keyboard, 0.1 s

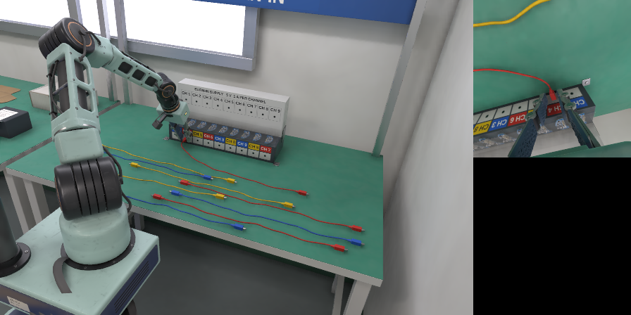R -166 627 1220, 17 87 47, -93 -1 36, 26. Base. Camera 674, 3 50 86, 100 -6 0

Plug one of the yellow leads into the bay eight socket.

> d1 r7 s6 e2
